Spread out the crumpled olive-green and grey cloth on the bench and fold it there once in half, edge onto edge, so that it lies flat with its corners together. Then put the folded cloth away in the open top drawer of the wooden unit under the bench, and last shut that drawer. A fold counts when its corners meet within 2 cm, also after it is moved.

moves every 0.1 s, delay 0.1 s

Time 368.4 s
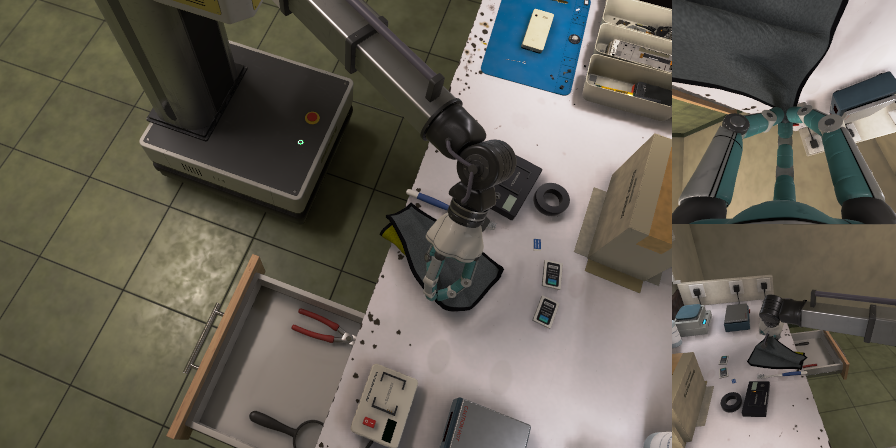C567 R548724311476575438533446422003t500492646i508506646m493506647e547678369

R542494520498495507500
R544507514506495503500
R540520508515496499500
R533527505520497495500
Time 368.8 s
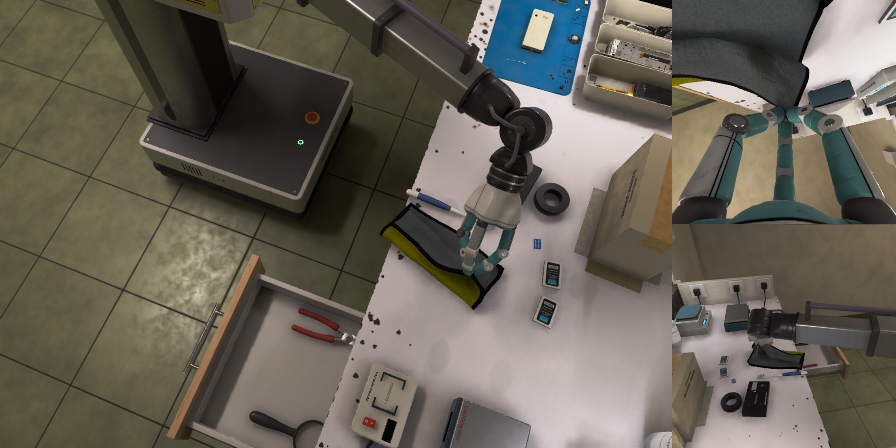C567 R564720320475569432544446428003t500492645i508506646m493506647e562678379

R525529505522499492500
R519526506522500491500
R513520506519501492500
R509513504513501494500
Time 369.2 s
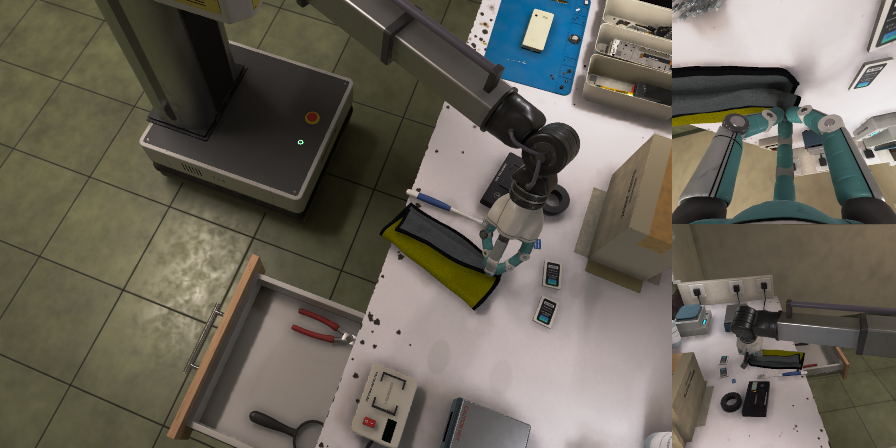C567 R576732323483587454542464416002t500492646i508506646m493506647e569678369

R504506502507501497500
hold
hold
hold
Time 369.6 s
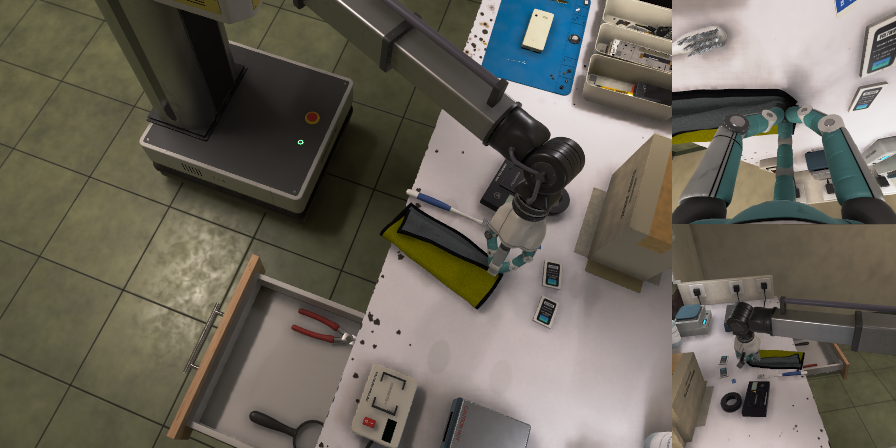C567 R578735324487593466539473412002t500492646i508506646m493506647e569678364

hold
R494496496495498502500
R488491491490497505500
R482484487485496508500
R479480483483495510500
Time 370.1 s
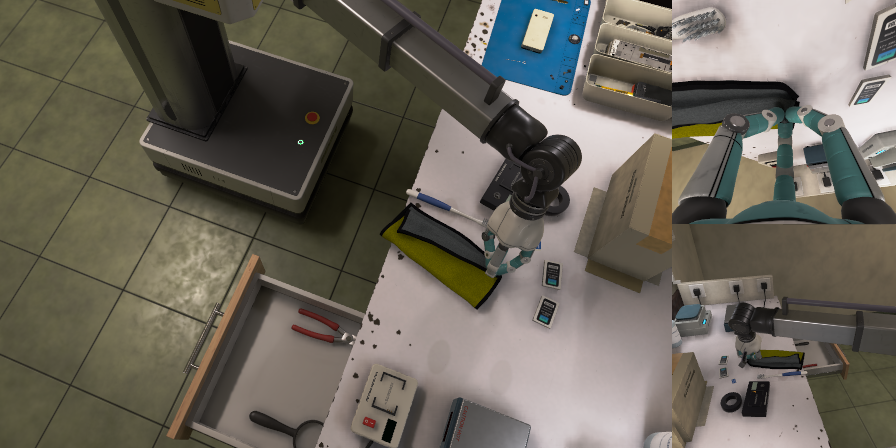C567 R575733322484589457543467416002t500492646i508506646m493506647e567678367

R473479481484494510500
R469481479487494509500
R464488476493495508500
R462494475498495506500
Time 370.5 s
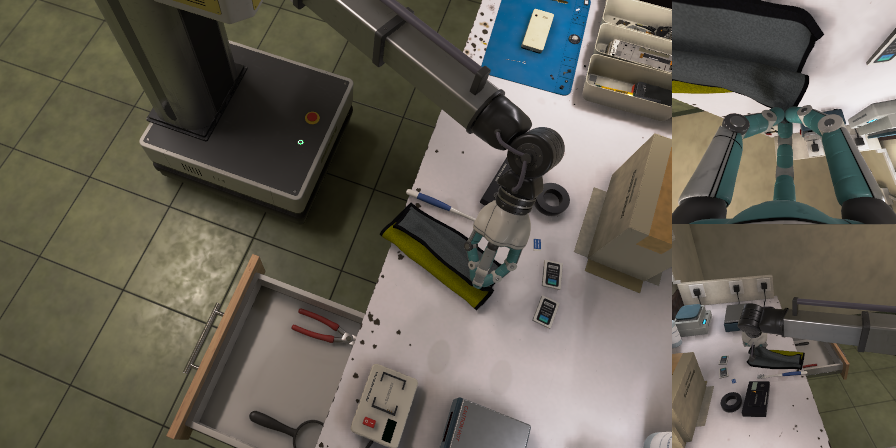C567 R565725314478577440553458426002t500492645i508506646m493506647e562678369

R459501476502495504500
R459505479505494503500
R464512480510493502500
R473517478515492500500
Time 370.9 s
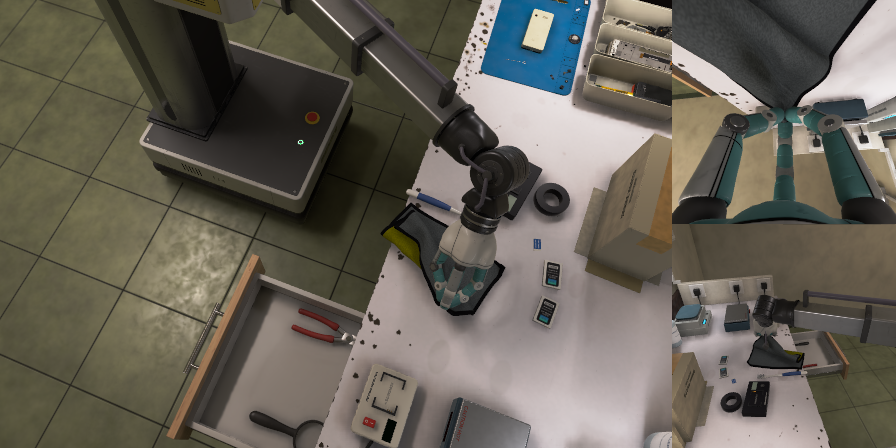C567 R549725305477576440561462430002t500492646i508506646m493506647e548678362

R492520473519492498500
R510519468520493497500
R525516467517493498500
R531511470513493499500
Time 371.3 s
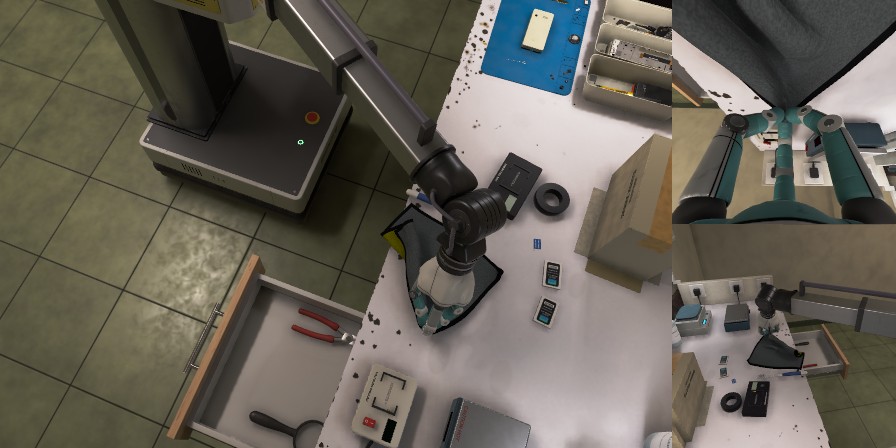C567 R545733294484589457568478430002t500492646i508506646m493506647e541678342

R537506475509492500500
R542503478505492501500
R544502479503492501500
R543501480503493501500
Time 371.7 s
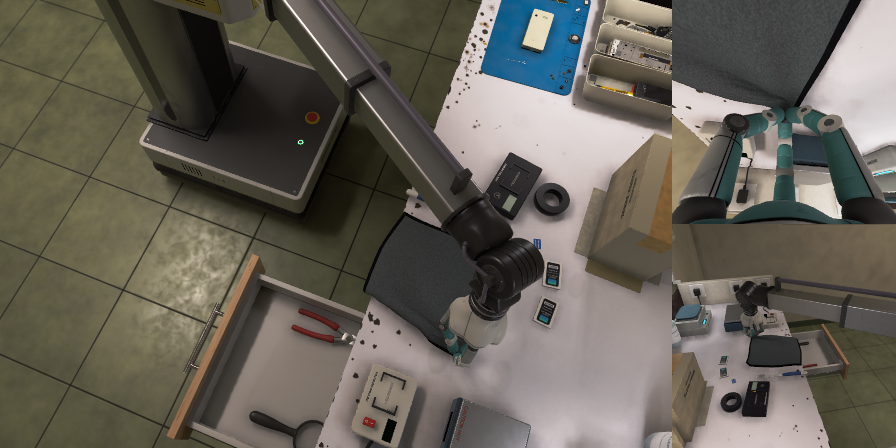C567 R559736284488594469575488435002t500492646i508506646m493506647e553678325

R534501483502494501500
R524501489501496501500
R512500495
R505500498501499500500
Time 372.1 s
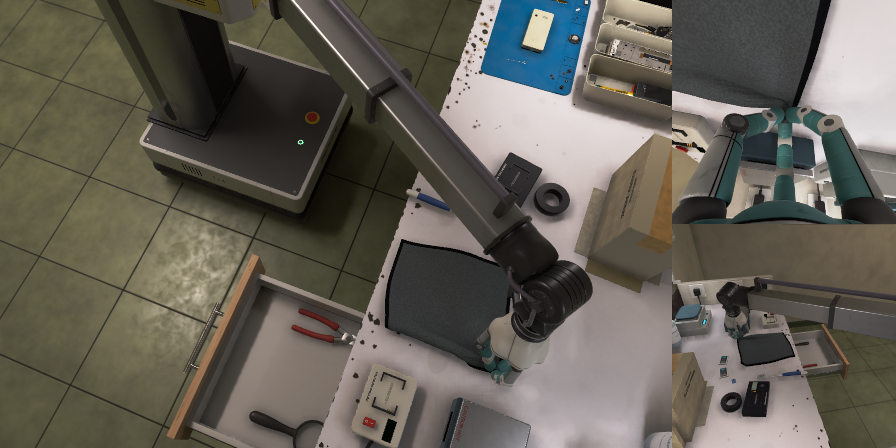C567 R574736277489595471580491441002t500492646i508506646m493506647e567678316

hold
R499500500500500500500
R499500500
hold
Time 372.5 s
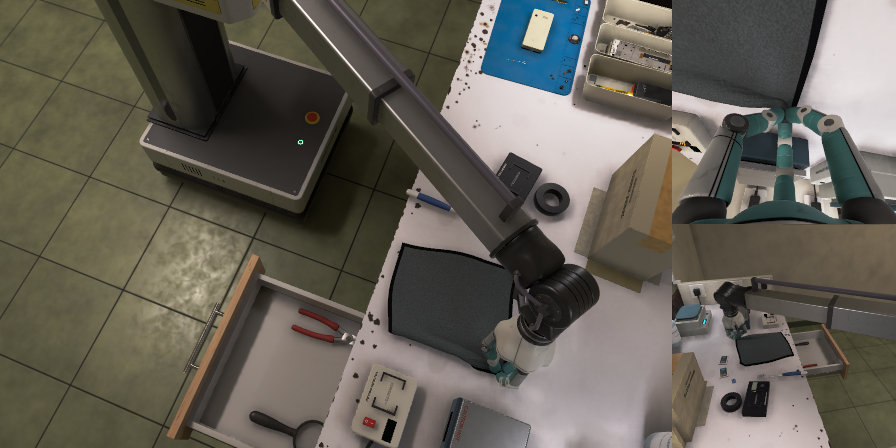C567 R575736277489595471581492442002t500492646i508506646m493506647e568678316

R500499500499500500500
R500495503493499501500
R499489508487498502500
R497482518481496504500
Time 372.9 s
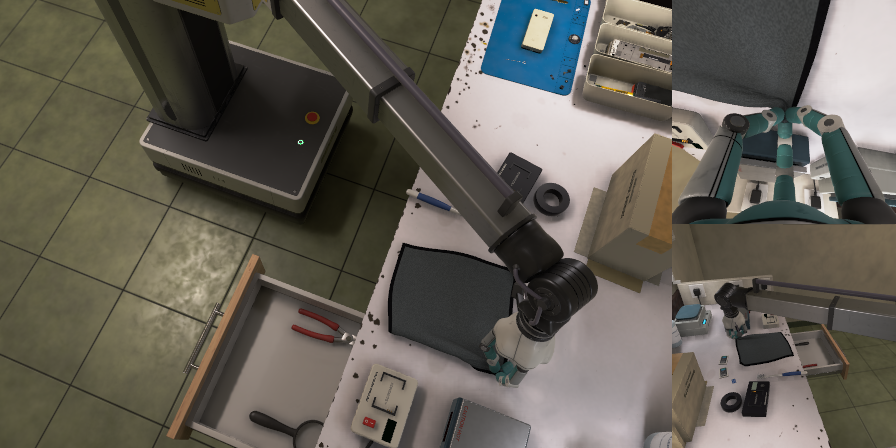C567 R575735277489593465581489443002t500492646i508506646m493506647e568678318

R494477525478495507500
R492473534477495509500
R490470537478495510500
R490470541480495510500
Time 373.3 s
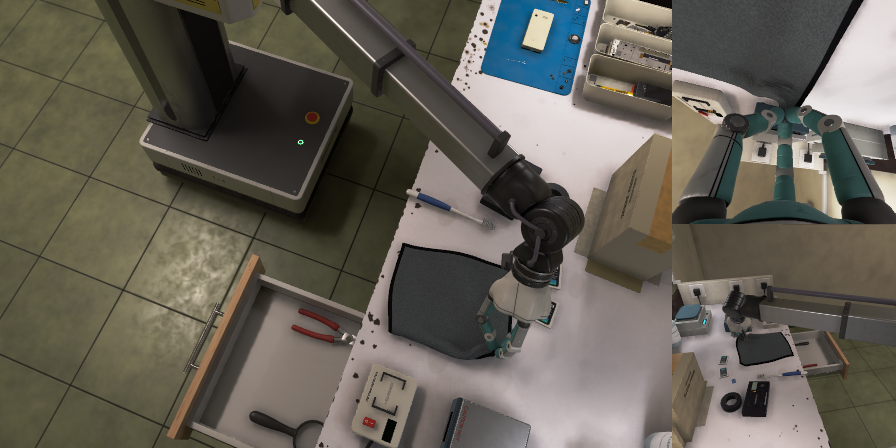C567 R572726287484578439586481453002t500492646i508506646m493506647e567678341

R493472543483496509500
R498484550491496508500
R505499554500495506500
R512518548512494503500
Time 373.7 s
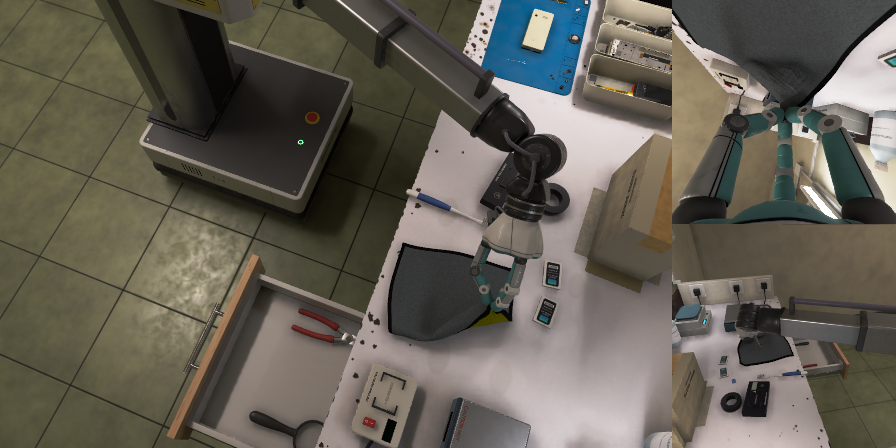C567 R570716306480563425591484462002t500492645i508506646m493506647e565678368

R516530537521494500500
R515529524522496499500
R511521516517497499500
R506511508510498499500
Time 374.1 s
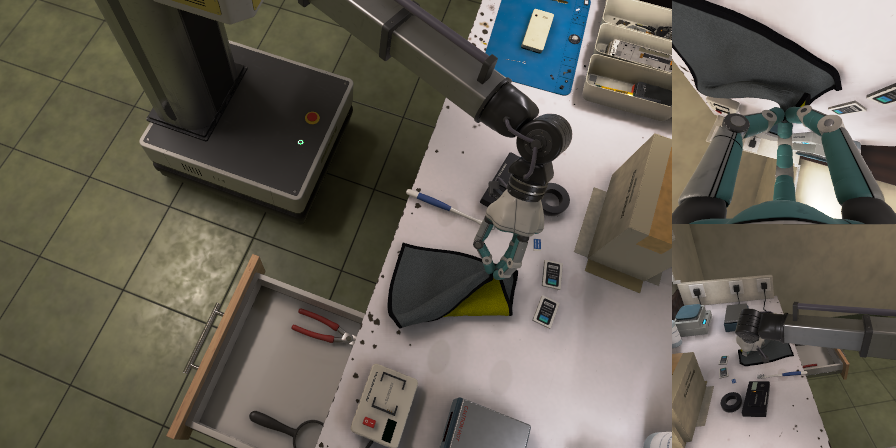C567 R575727320484579441594493466002t500492645i508506646m493506647e567678375

R502504503
hold
hold
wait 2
R504502500500507495500
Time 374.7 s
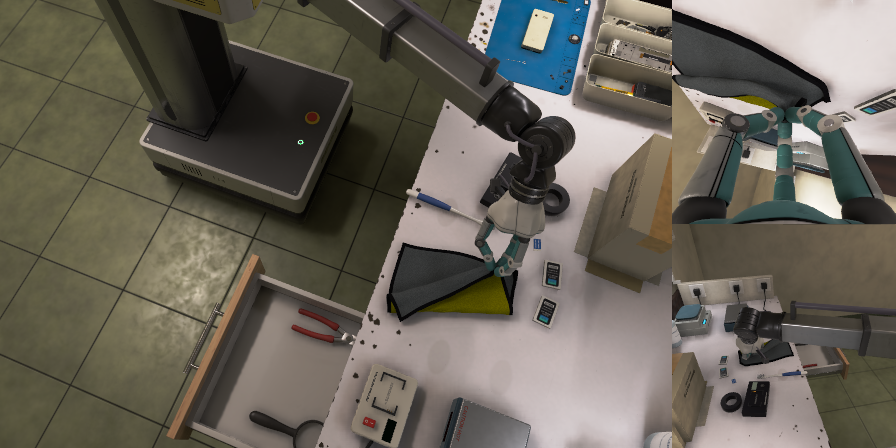C567 R576729322486582445594494467002t500492645i508506646m493506647e567678373

R509503500500515490500
R514505500500522485500
R516506500501527483500
R517507500502530481500
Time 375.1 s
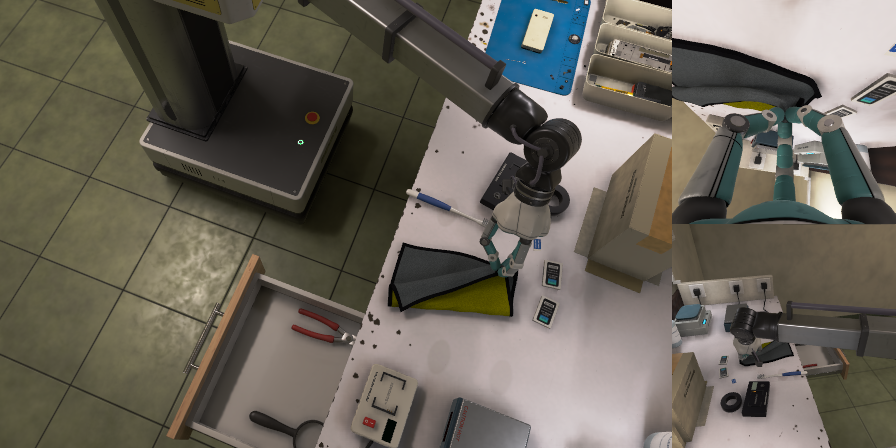C567 R579730322486584448586484451002t500492645i508506646m493506647e570678372

R517508499503530481500
R516508499504531482500
R515508498505530483500
R513507498505525486500
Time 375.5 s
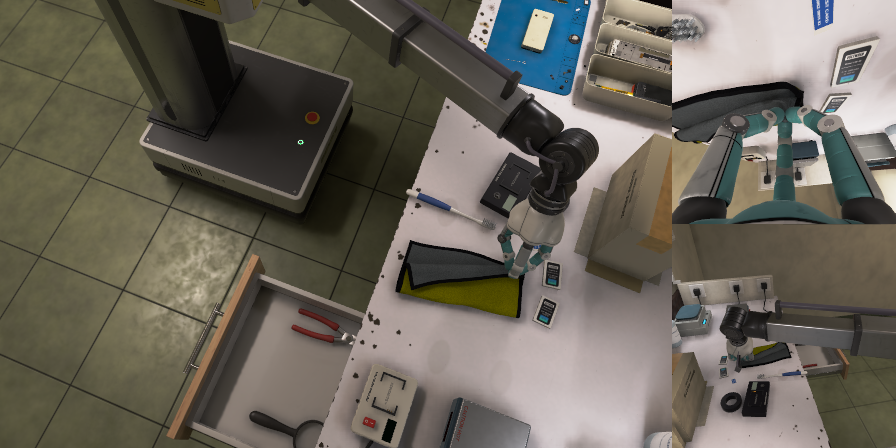C567 R587733322488590458546468417002t500492645i508506646m493505647e577678365

R508505498504518490500
R504502500502510495500
hold
hold
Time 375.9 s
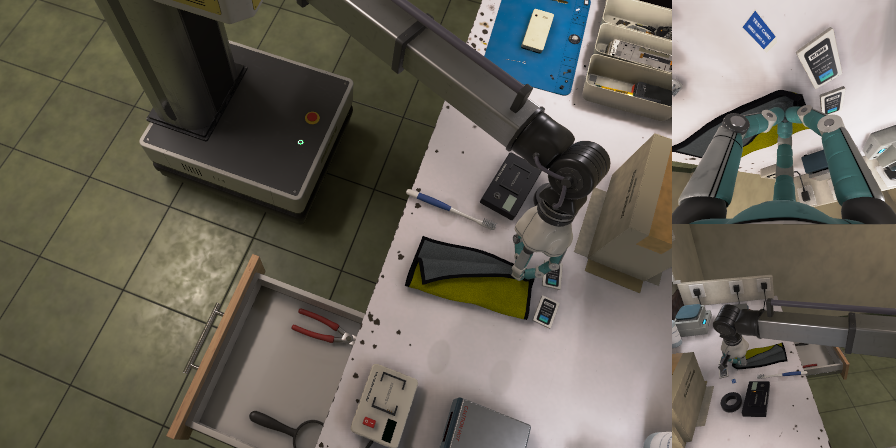C567 R590735322491593465523467408002t500492645i508506646m493505647e578678361

hold
hold
hold
R500496496496498503500
R499491492491496507500
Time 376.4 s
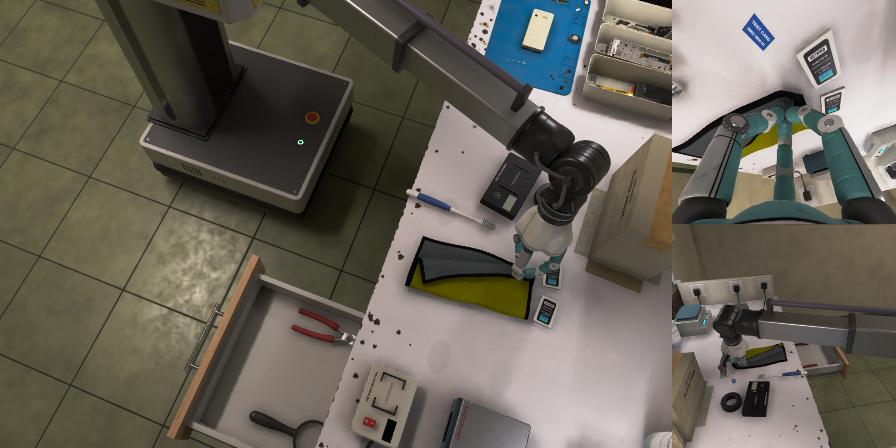C567 R590735322491593464523467408002t500492645i508506646m493505647e578678362

R499484489486495511500
R498479486483494513500
R496478481484493513500
R494480476487492513500
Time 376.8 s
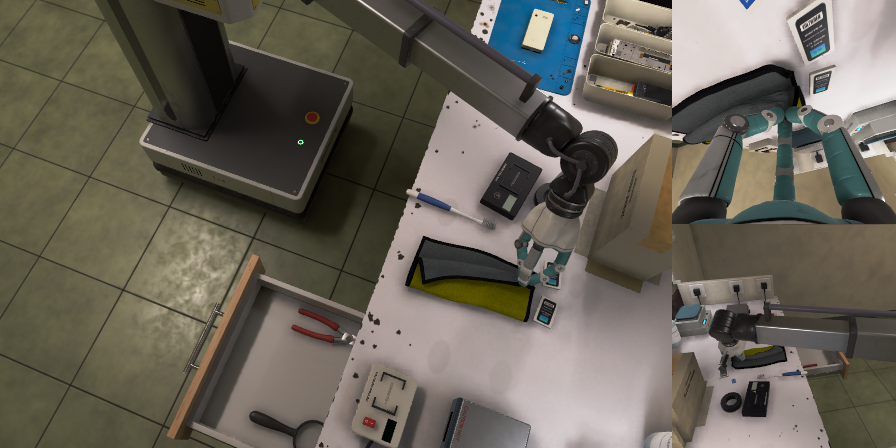C567 R589728316481582446536454419002t500492645i508506646m493505647e582678366

R490488466495491511500
R487498459502489509500
R484507454508489507500
R484511456511490505500
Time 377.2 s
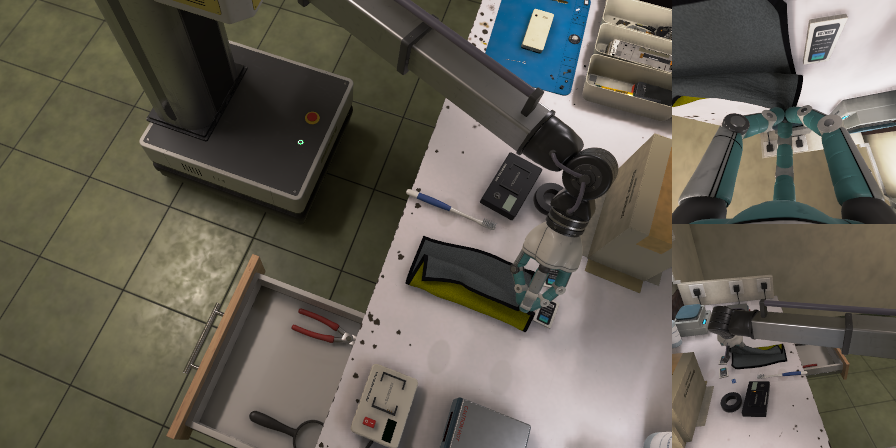C567 R584725300478577440555459427002t500492645i508506646m493505647e580678355

R487511465510492503500
R491508476508494501500
R495504488
R499502496502499500500
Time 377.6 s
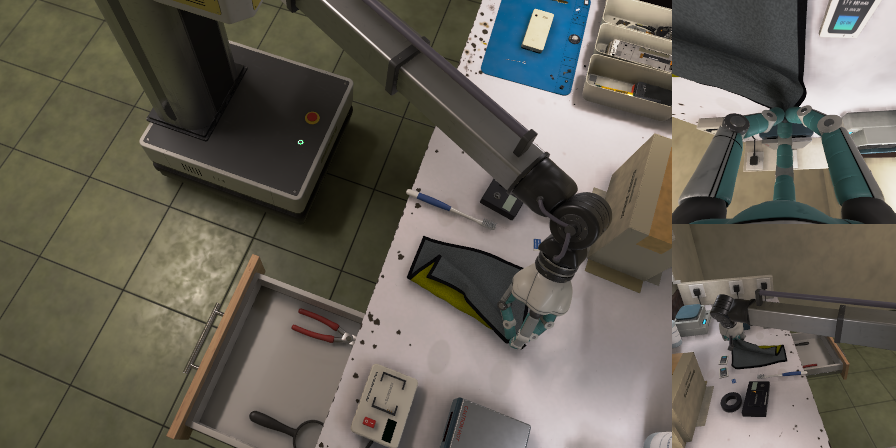C567 R580729289481583447562468428002t500492645i508506646m493505647e576678342

R500500500
hold
hold
R501499508499500500500
R502499517499501499500
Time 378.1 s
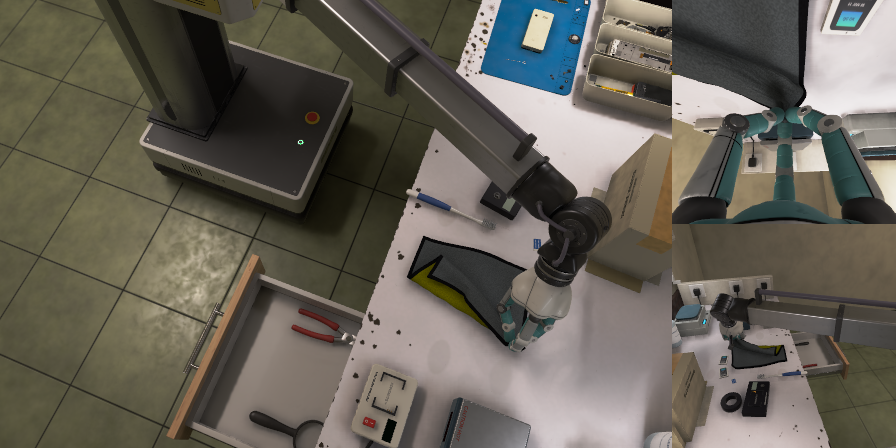C567 R580729289481583447562469428002t500492645i508506646m493505647e576678341

R503499527499502499500
R503501532500503498500
R504503534502504497500
R505505533503505495500
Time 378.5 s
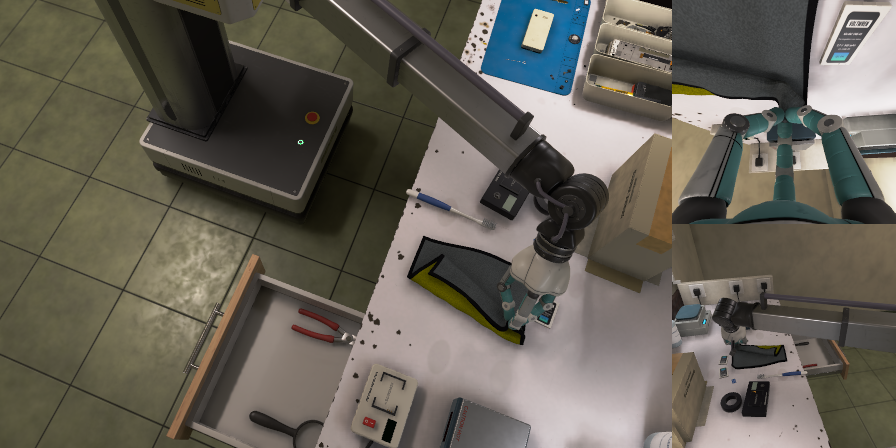C567 R581729300481583448559467426002t500492645i508506646m493505647e576678349

R508508530506506494500
R510510528508507493500
R509510521509506493500
R507508514507505495500
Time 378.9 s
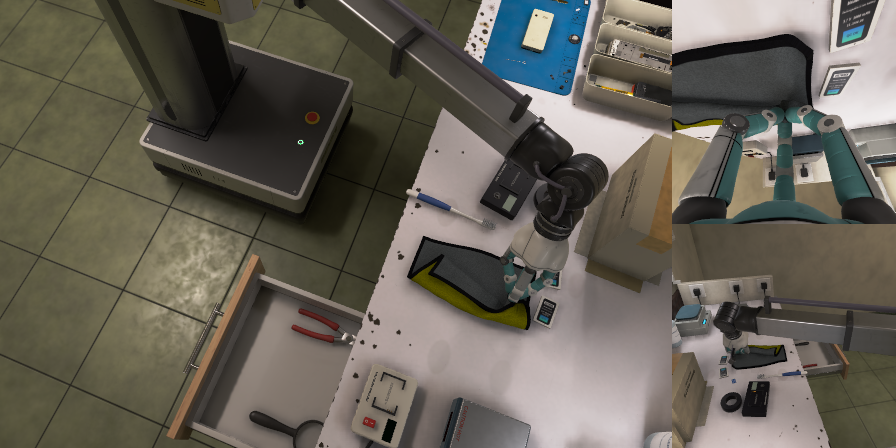C567 R584733312484589456550469419002t500492645i508506646m493505647e577678357

R504504507505503497500
hold
hold
hold
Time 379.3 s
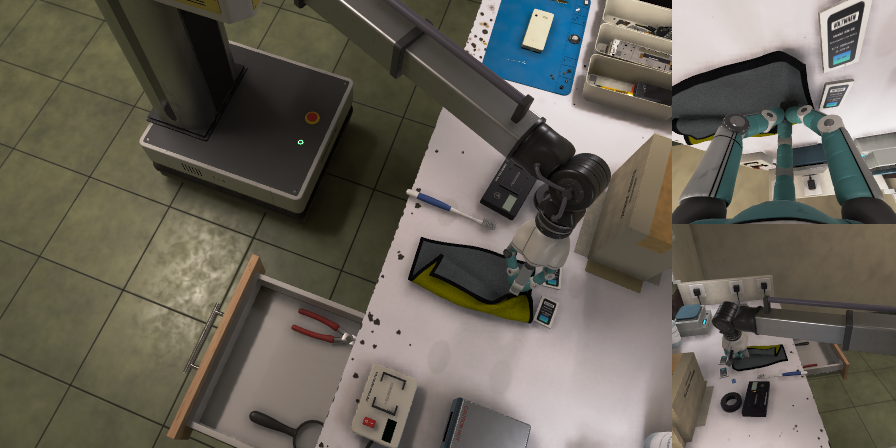C567 R586734315486592462546472416002t500492645i508506646m493505647e577678357

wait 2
R487500500500496502500
R472500499501492504500
R457500498501488505500
R453499495500485507500
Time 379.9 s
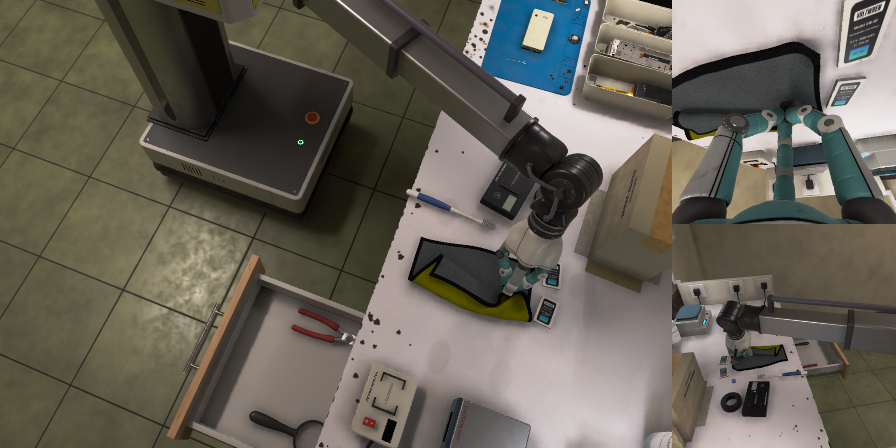C567 R581734315486591462551474418002t500492645i508506646m493505647e573678357

R460492483495479513500
R473484469490474520500
R483478458488472525500
R485476456489472526500
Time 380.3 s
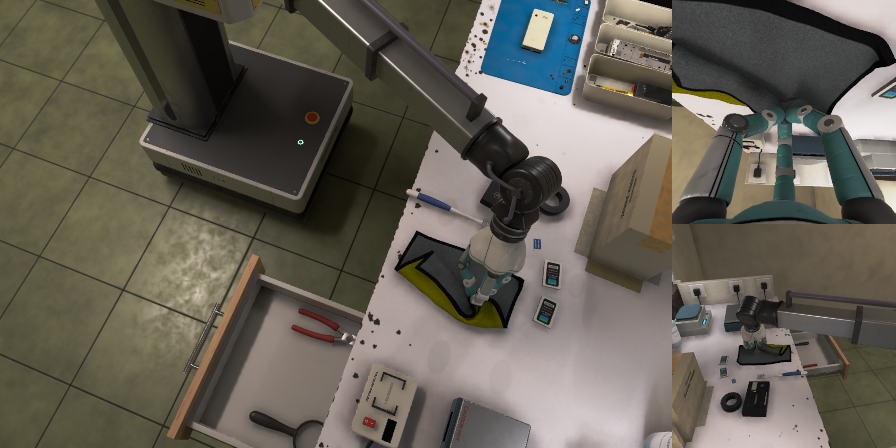C567 R565731308482586452575480437002t500492645i508506646m493505647e560678357

R485490458500472521500
R483508460513472516500
R481521460523472512500
R484523463527472509500
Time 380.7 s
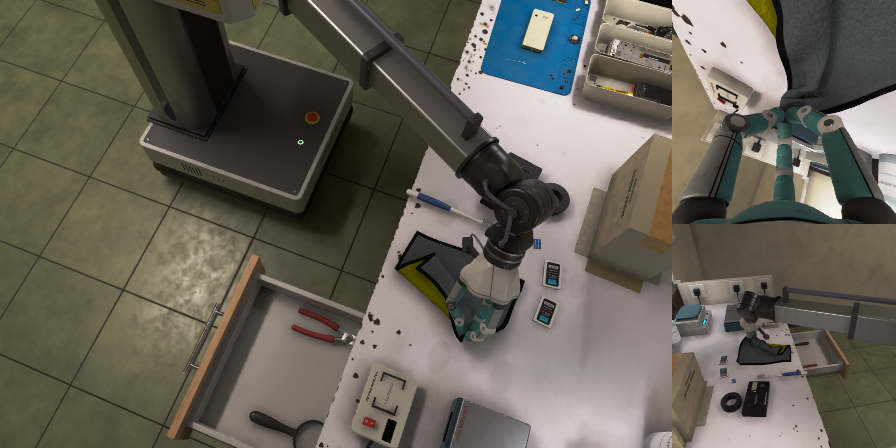C567 R558728288480582446597508477002t500492645i507506646m493505647e554678339

R499519471523476505500
R517513478517482502500
R536507487511488501500
R546505491508493501500
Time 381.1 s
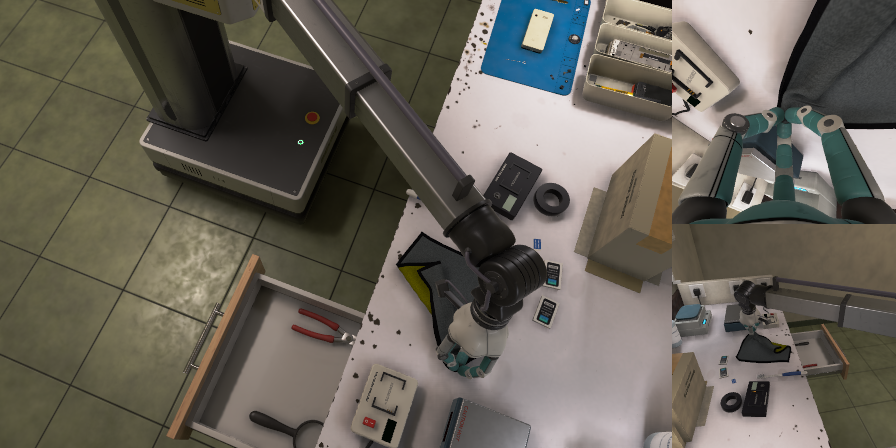C567 R558735278487593465598517508002t500492645i507506646m492505647e553678322

R543503495505495500500
R531502497503497500500
R515500499
R506500500
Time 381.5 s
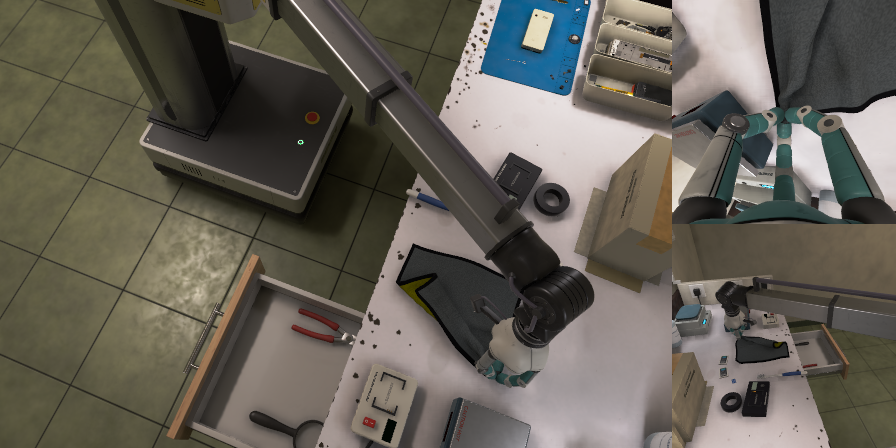C567 R574737276489595471597516517002t500492645i507506646m492505647e567678315

hold
hold
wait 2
Rt500524484i471481473m533481470
Rt500514490i480487483m522487481
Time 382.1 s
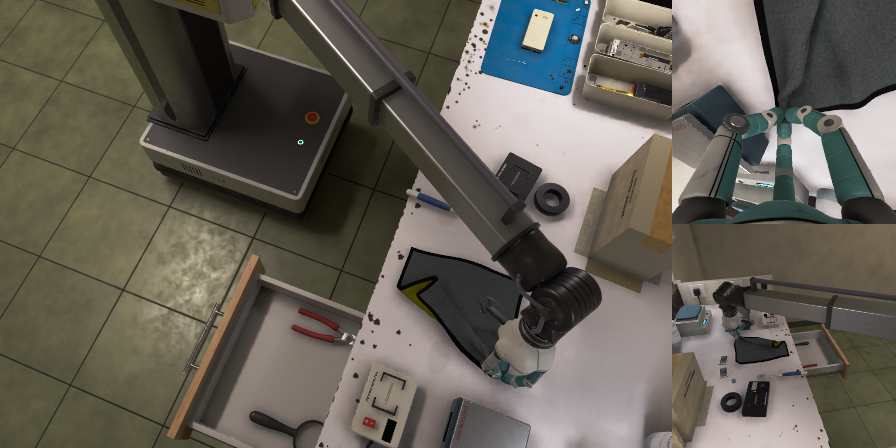C567 R575737276489595472597516518002t500492645i507506646m492505647e568678314

Rt500494498i501499495m500499494
Rt500480501i517508500m484509499
Rt500478502i519510501m481511500
Rt500483502i519510503m482512502
Rt500494501i508505502m492505501
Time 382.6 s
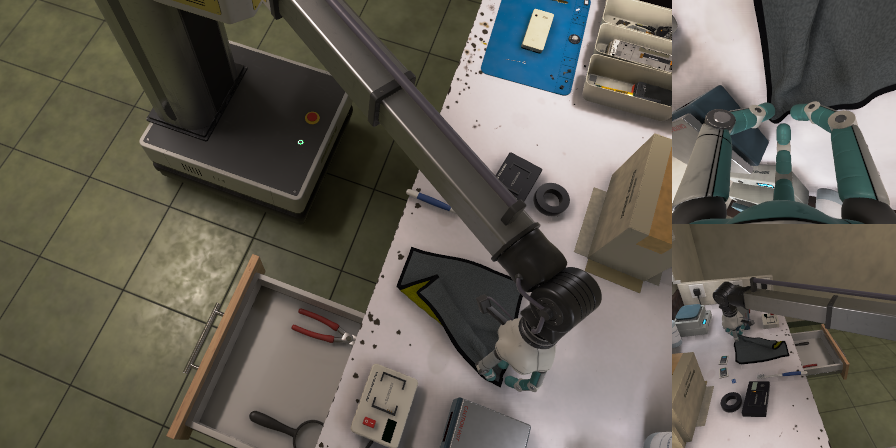C567 R575737276489595472597516518037t500472646i522513646m478512646e568678314

Ri502501501
Rt500501500
R500496503493503499500
R499490506486506499500
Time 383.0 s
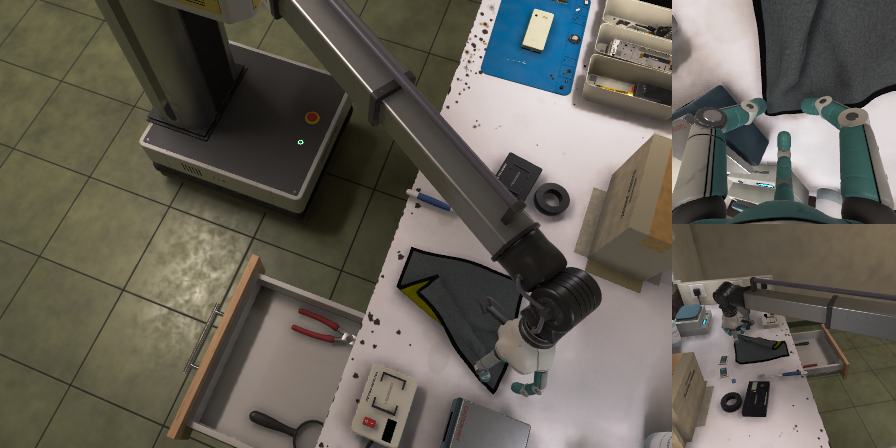C567 R575737276489595472597516518046t500469647i527515647m473516646e568678314

R496484510479510496500
R492482511478513490500
R486486514483515478500
R482491516491515468500
